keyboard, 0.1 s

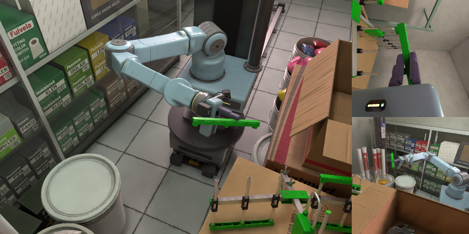R 149 575 536, 76 -12 -64, 17 -92 36, 13. Base. Camera 1487, -1 73 69, 100 1 0

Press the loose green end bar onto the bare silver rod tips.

> d8 r1 s7 i1 e1 l3 x13
